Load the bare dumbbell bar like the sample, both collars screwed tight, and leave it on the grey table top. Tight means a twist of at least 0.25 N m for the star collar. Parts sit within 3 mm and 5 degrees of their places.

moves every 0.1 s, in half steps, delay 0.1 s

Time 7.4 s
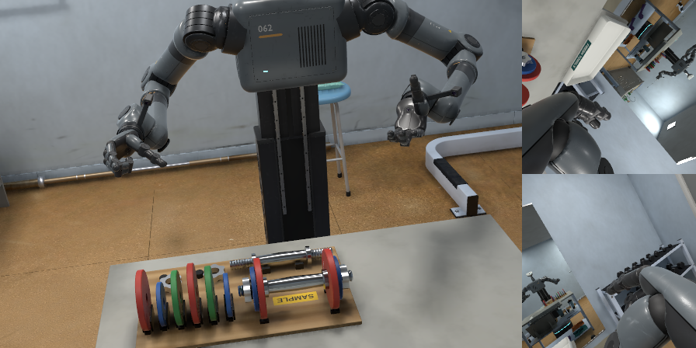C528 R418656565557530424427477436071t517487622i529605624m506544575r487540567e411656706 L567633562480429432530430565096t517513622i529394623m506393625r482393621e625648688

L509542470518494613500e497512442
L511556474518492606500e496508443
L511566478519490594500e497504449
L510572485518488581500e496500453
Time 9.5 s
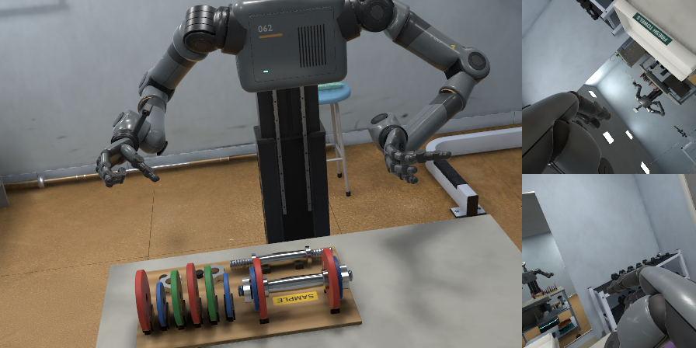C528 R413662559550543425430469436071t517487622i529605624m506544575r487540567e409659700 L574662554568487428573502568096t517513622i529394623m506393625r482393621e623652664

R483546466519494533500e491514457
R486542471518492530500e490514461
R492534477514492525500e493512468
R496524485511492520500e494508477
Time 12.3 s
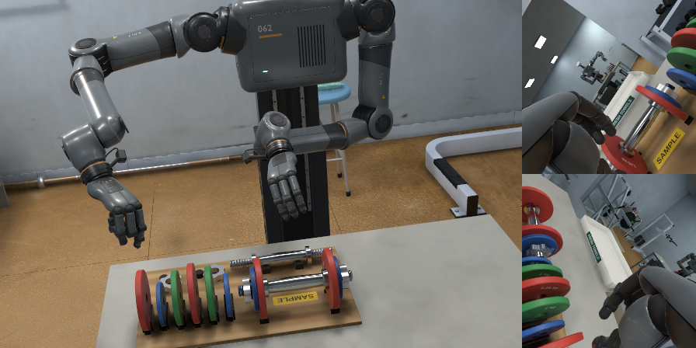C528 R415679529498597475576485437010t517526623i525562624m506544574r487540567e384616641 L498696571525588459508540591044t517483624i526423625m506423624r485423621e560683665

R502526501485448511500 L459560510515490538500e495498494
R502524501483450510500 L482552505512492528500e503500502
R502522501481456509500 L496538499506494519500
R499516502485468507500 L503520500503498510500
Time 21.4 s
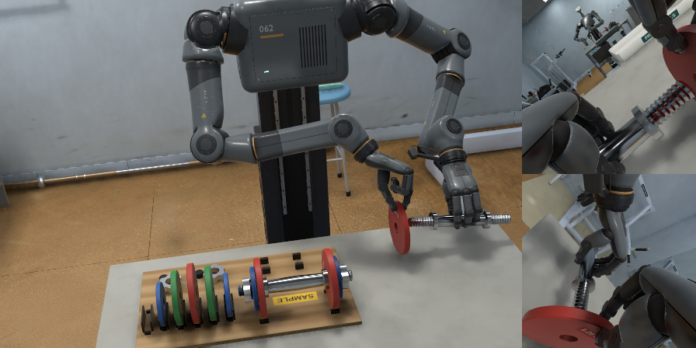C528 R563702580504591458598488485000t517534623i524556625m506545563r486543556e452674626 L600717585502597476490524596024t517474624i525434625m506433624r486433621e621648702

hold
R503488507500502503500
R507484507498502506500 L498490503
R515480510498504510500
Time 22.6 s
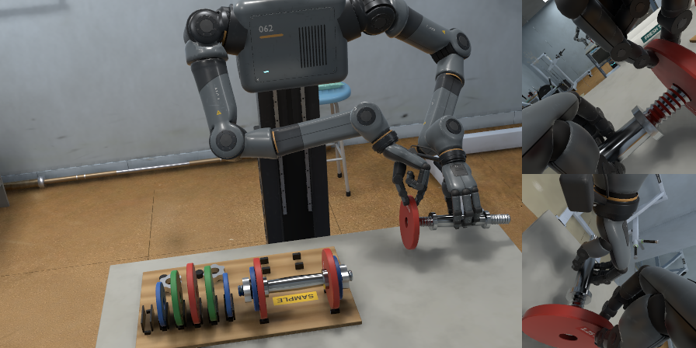C528 R571700581493590457598499481001t517534623i524556625m506545563r486543556e465672624 L600717585502597476490524596024t517474624i525434625m506433624r486433621e621648702

R529494508
R530494509e525484486
R530494509e521476473
R524494507e517478475
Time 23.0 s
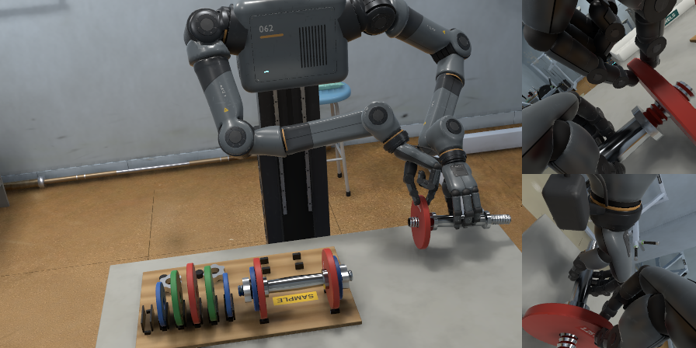C528 R578701582493590457598499481001t518533623i524556625m506545563r486543556e470670623 L600718585502597476490524596024t517474624i525435625m506433624r486433621e621648702

R520494507e515482482
R514494508e510484485 L497490505t504470489m500510495r500501500
R508496506e505486486 L497494505
R501498506e500488486 L495498504
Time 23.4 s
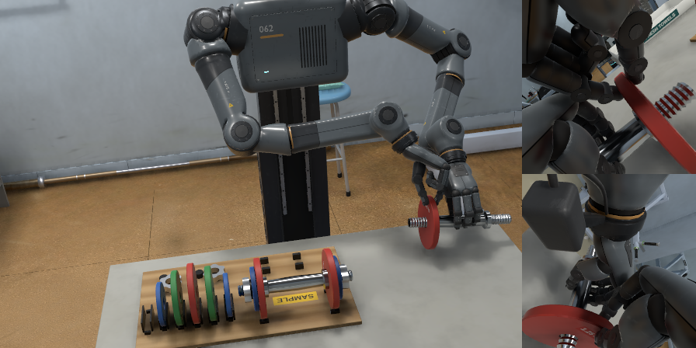C528 R583702582493590457598499481000t517534623i524556625m506545563r486543556e474666618 L600718585502597476490524596024t517474624i525435625m506433624r486432621e621649702

R497500505e498490486 L495498504
R497500505e496490488 L496496502
Re496490488 L496494502
R498494506 L495492504
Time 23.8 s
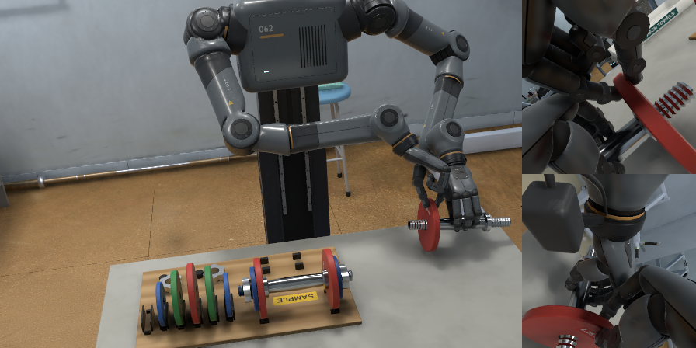C528 R583703582493590457598499481000t517534623i524556625m506545563r486543556e473664616 L600720585502597476490524596024t517474624i525435625m506433624r486432621e620650702

hold
hold
L497488505
R498498503t505522492i498479490
Rt501508498i499493498
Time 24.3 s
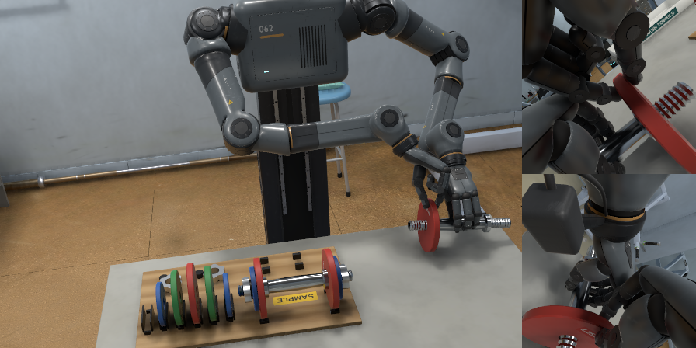C528 R583704582493590457598499481000t517534623i524556625m506545563r486543556e473663615 L600720585502597476490524596024t517474624i525435625m506433624r486432621e620650702

Rt500499500i500501500
Ri500501500
Rt500500499i500502499
Rt500500499i500503500
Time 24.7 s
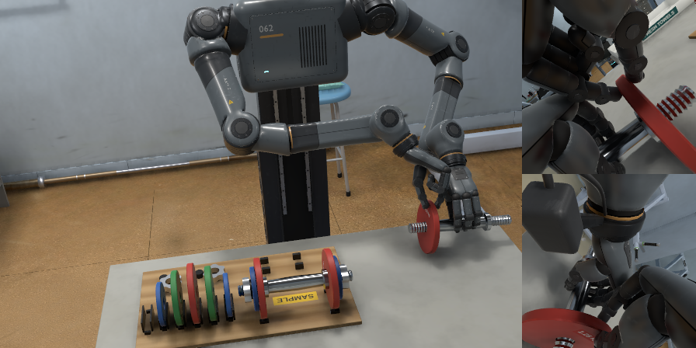C528 R583703582493590457598498481005t516530624i524557625m506545563r486543556e473663615 L600720585503597476490524596024t517474624i525435625m506433624r486432621e620650702

Rt501498499i501506500m500500502r500499502
Rt501498500m500499506r500499505
Rt501499500i500504500m500500506r500499505
R498496503i500504500m500500506r500499505
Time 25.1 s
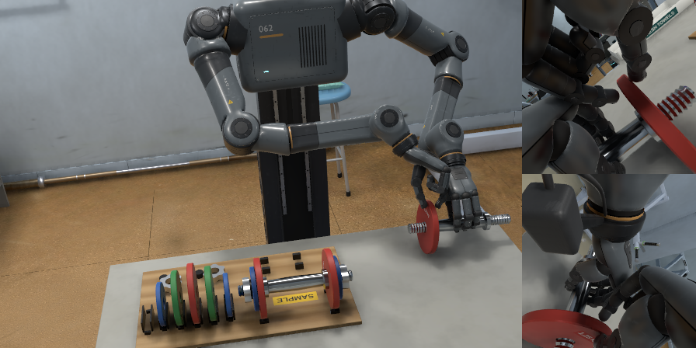C528 R583704582493590457598498481009t517528623i525561624m506545566r487542558e473663615 L600720585502597476489524596024t517474624i525435625m506434624r486432621e620650702

Rt500502500i500504501m500500505r500499505
R499490502i500504501m500499505r500499505 Lt505470489
R499480502i500504501 L496490502
R492466501
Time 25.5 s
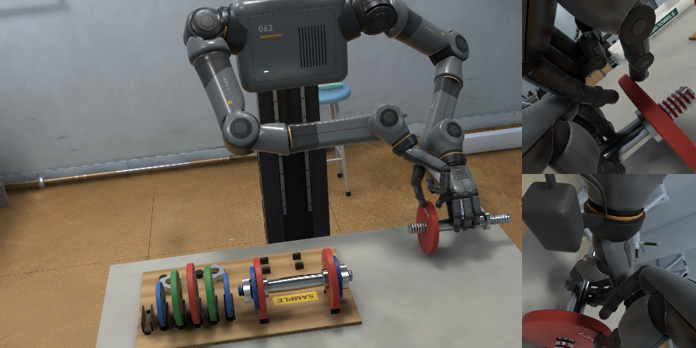C528 R583703582493590457598498481009t517528623i525563625m506544573r487541565e473663615 L600720585502597476489524596024t517474624i525435625m506434624r486432621e620650702

R476456500
R445448495i500499500 L499490502500500500500
R417446493e426500480 L499492502499500504500
R393454488501500498500i500498499 L499496502499498509500
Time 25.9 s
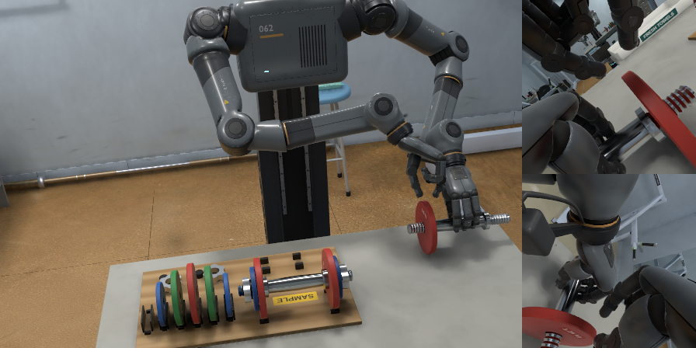C528 R578694582493590457598498481009t517529623i525566625m506544575r487540566e469662613 L600720585502597476490524596024t517474624i525435625m506434624r486433621e620650702

R378462482501500496500 L498498503499498512500
R368474478501500491500i500499500 L498498503500500514500
R364484475502500490500 L500498503500500514500
R360492473501500488500 L500498503498500513500
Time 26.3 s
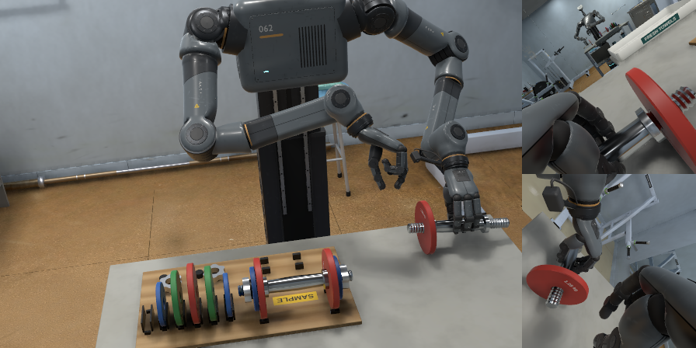C528 R554686578497590457598494481008t517529623i525564625m506544575r487540566e445663612 L599721585494597475487524596024t517474624i525435625m506434624r486433621e619650702

R361494471502500487500 L499498502498498513500
R361496471502500487500 L498498503499498512500
R361496471502500487500 L498494503500500507500
R361496471502498487500 L498492503
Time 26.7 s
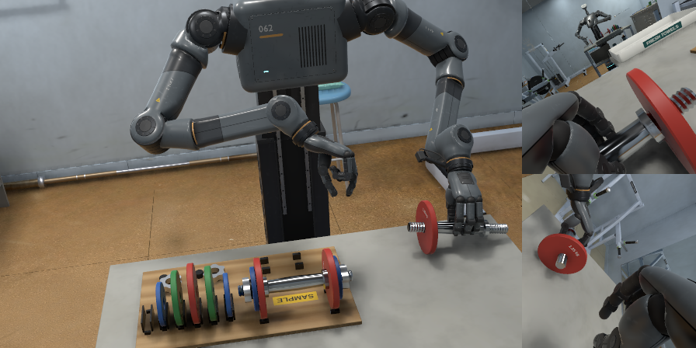C528 R525684572507591458597484482008t517529623i525563625m506544575r487540566e414658622 L599723585485596474485523596024t517474624i525435625m506434623r486433621e619650702

R361496471502498487500
R363496472502500487500
R370496472502500487500
R407496479501500491500
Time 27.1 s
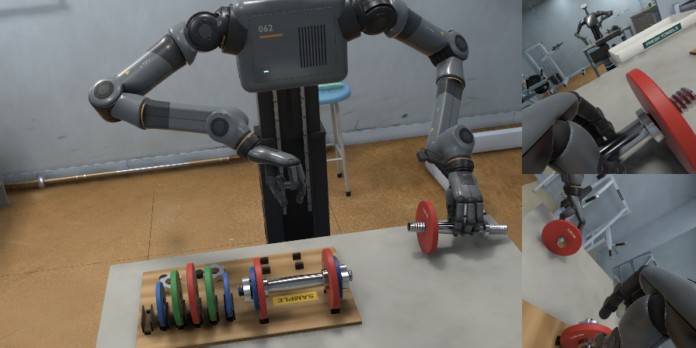C528 R496683565516590459595475483008t517529623i525563625m506544575r487540566e390638636 L599723585484595474485523596024t517474624i525435625m506434623r486433621e619650702

R448498488501500496500 L499492502
R470500494500500497500
R472498495500500497500
R470500498501500498500
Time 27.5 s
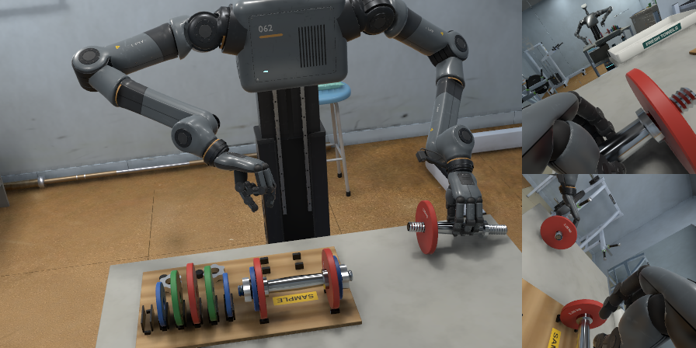C528 R483682561521589459594470483008t517529623i525563625m506544575r487540566e384621639 L599723585484595474485523596024t517474624i525435625m506434623r486433621e619650702

R468498497501500498500
R468500497502500497500
R466500493 L499490502
R466500493e503456495 Le503494502
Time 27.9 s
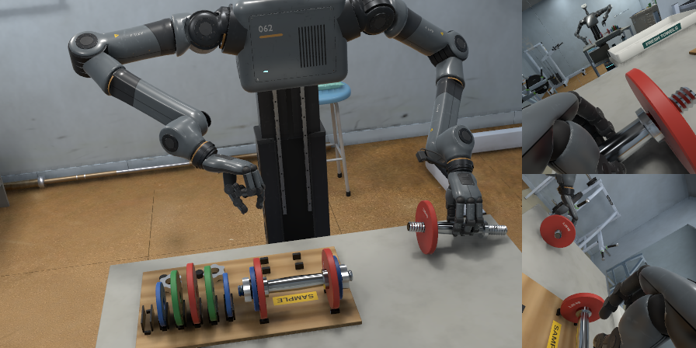C528 R477682560523589460593468483008t517529623i525563625m506544575r487540566e384611639 L599723585484595474485523596024t517474624i525435625m506434623r486433621e619650702

R465500495500500497500e500478503
R455498495501500496500
R446496494502500494500
R440496492501498491500 Lm500509497r499501501
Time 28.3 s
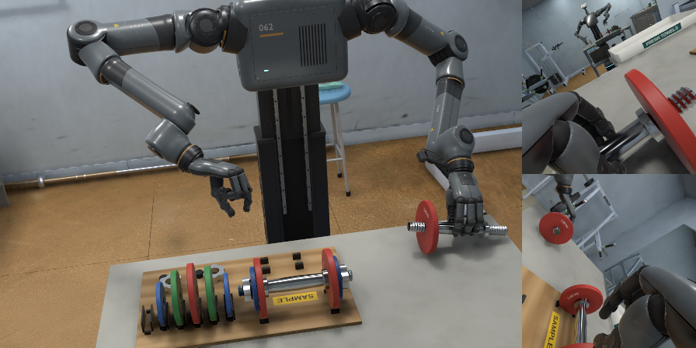C528 R469682558525588460593466483008t517529623i525563625m506544575r487540566e384606640 L600723585484595474485523596024t517474624i525435625m506434623r486433621e619650702

R439496489500498493500
R423496480501500491500
R399496470501500488500e495558535 Lr500503499
R392504458500498490500e499590529 Le508496496
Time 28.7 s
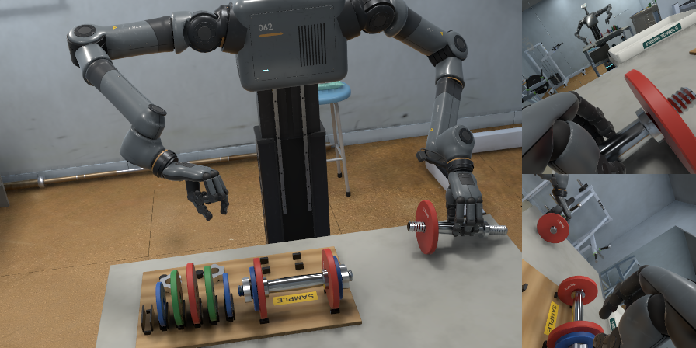C528 R455681555530587460591461483008t517529623i525563625m506544575r487540566e382610646 L599723585484595474485523596024t517474624i525435625m506433624r486432622e619650702

R402516451500500493500e510596502
R425524440e518578474
R443528431
R455528429
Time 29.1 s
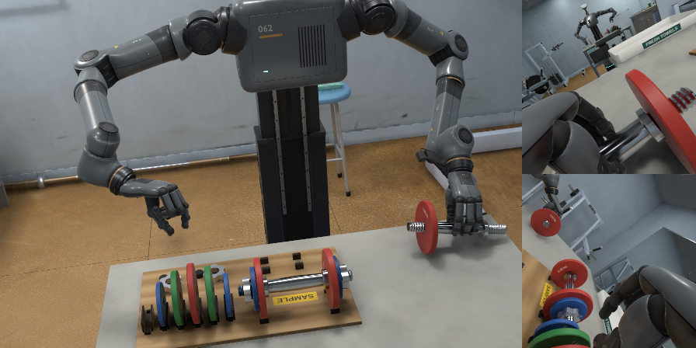C528 R435684545535585461588456483008t517529623i525563625m506544575r487540566e383628648 L599723585484595474485523596024t517474624i525435625m506434624r486433622e620650702

R458526434
R467522450
R475516466499500502500 L499490504
R484508484
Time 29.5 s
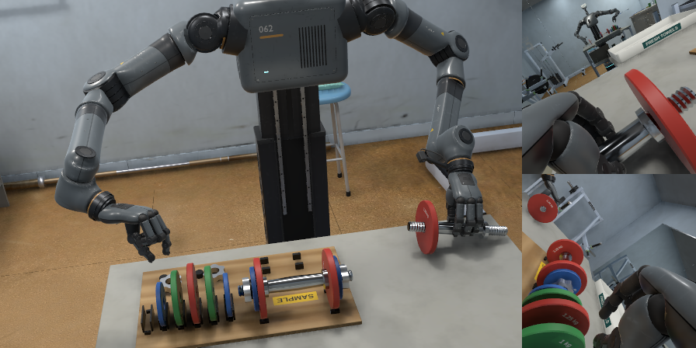C528 R427690531536585461588456483008t517529623i525563625m506544575r487540566e390637636 L599723585484595475485523596024t517474624i525435625m506434624r486433622e620650702

R492502497 L499490502
R496498502
hold
hold
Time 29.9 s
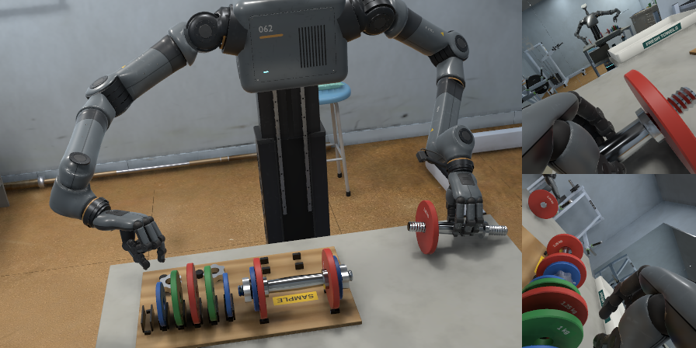C528 R425691528535585461588456483008t517529623i525563625m506544575r487540566e392639633 L599723585484595474485523596024t517474624i525435625m506434624r486433622e620650702

hold
L498490503
R495498504 L495490504
hold
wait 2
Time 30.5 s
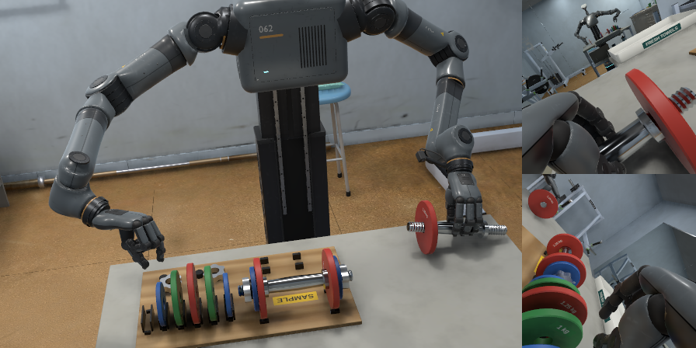C528 R425691528535585461588456483008t517529623i525563625m506544575r487540567e392638633 L599723585484595474485523596024t517474624i525435625m506434624r486433622e619650702

R499506502
R498514503
R498526503 L498492503
R495534504 L498494503
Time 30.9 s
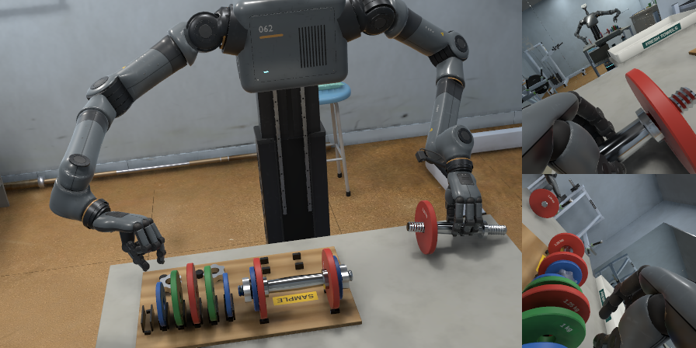C528 R425694529535585461588456483008t517529623i525563625m506544575r487540567e393640633 L599723585484595474485523596024t517474624i525435625m506434624r486433622e619650702

R498538503 L498496503
R496538502e512512489 L499496502
R499538502e512510489 L499496502
R499536502 L499496502
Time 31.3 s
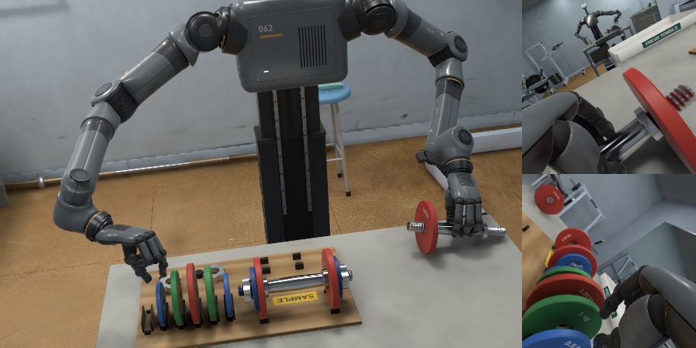C528 R424701529535585461588456483008t517529623i525563625m506544575r487540566e395643631 L599724585484595474485523596024t517474624i525435625m506434624r486433622e619651702

R500532503
R496524502
R496518502
R497510500
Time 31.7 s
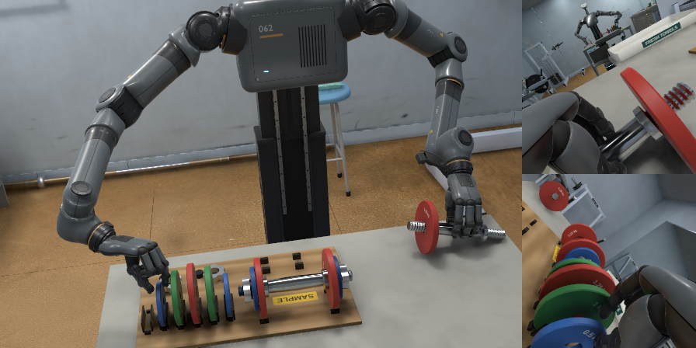C528 R424708529535585461588456483008t517529623i525563625m506544575r487540567e398645630 L599724585484595474485523596024t517474624i525435625m506434624r486433622e619651702

R499504502
hold
hold
hold
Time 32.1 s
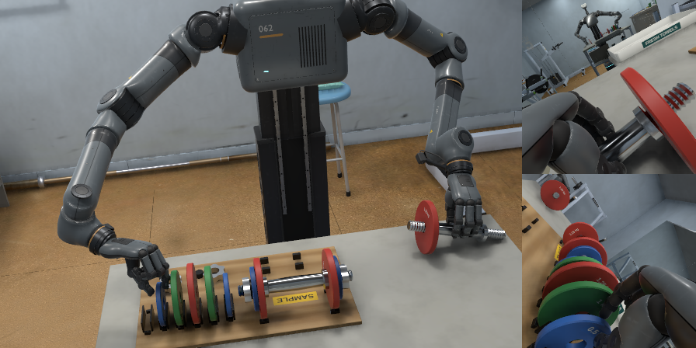C528 R424709529535585461588456483008t517529623i525563625m506544575r487540567e398646629 L599724585484595474485523596024t517474624i525435625m506434624r486433622e619651702

hold
Rt500504500i500495500
hold
Rt500504500i500494500
Rt500504500i500494500
hold
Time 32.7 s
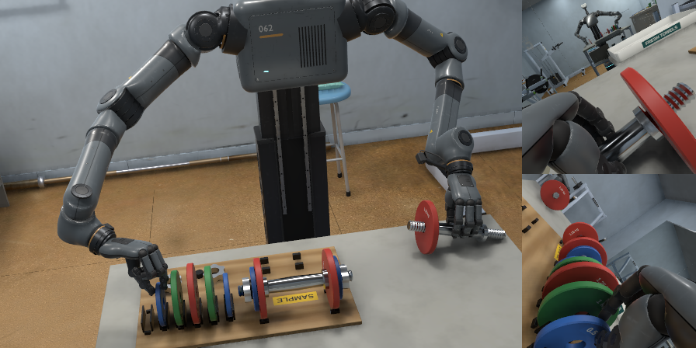C528 R424709529535585461588456483002t517533623i525559625m506544575r487540566e398646629 L599724585484595474485523596024t517474624i525435625m506434624r486433622e619651702

Rt500504499i499494498
Rt502515495i499483492m500500498r500500498
Rt503525489i498475486m500500497r500500497
Rt504528488i498473485m500500497r500500497
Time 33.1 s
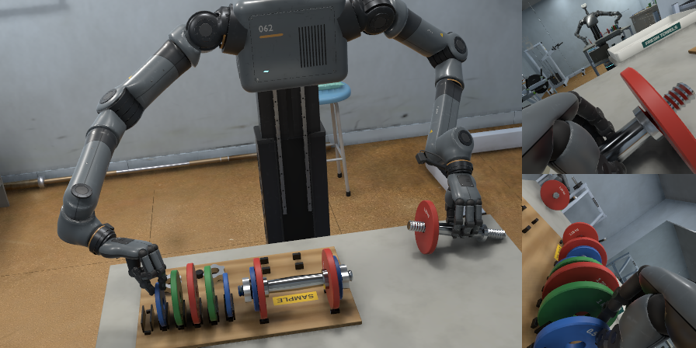C528 R424709529535585461588456483000t516534623i524555625m506544574r487540566e398646629 L599724585484595474485523596024t517474624i525435625m506434624r486433622e619651702

Rt505528488i498473485m500500497r500500497 L498492503
R499498502m500500497r500500497 Lt505470489r499502500
Rm500500497r500500497
Rm500500497r500500497
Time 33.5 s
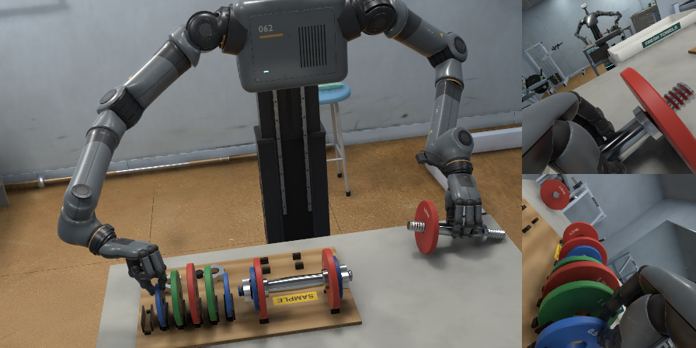C528 R424709529535585461588456483000t515536623i524555624m506544570r487540562e398646629 L599724585484595474485523596024t517474624i525435625m506434624r486433622e619651702

R498492503 Lr499503500
R498478503t506527488m500500497r500501497
R499460502
R498446513500500500500 Lr499504499
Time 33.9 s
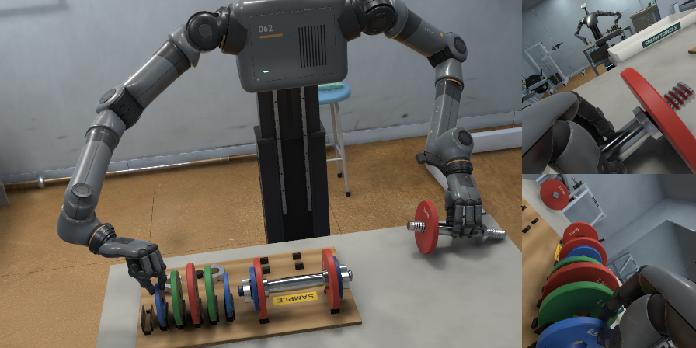C528 R424708529535585461588456483000t515536623i524555624m506544567r487541559e398646630 L599724585484595475485523596024t517474624i525435625m506434624r486433622e619651702

R499444533500500503500m500501498r500501499
R499450563497502508500e447452568
R502464594496504512500e441434591
R508480613498504513500t510527488r500501500e448420595
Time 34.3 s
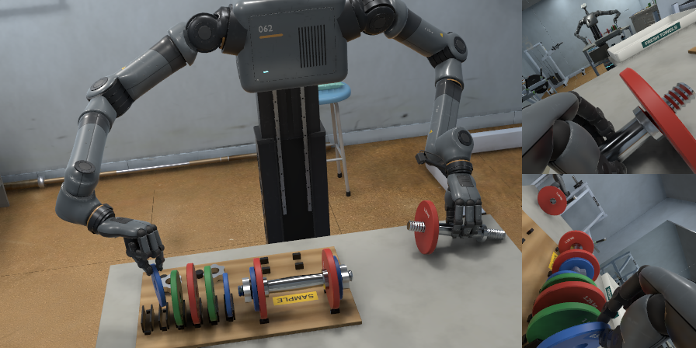C528 R424698535531586460590459482000t513536622i524553624m506545564r487542557e390639639 L599724585484595475485523596024t518474624i525435625m506434624r486434622e619651702

R518488618498502516500e461412587
R539492601498502516500e477414557
R572494575500502514500e488414524 L500492503
R588498549499500512500e497430490
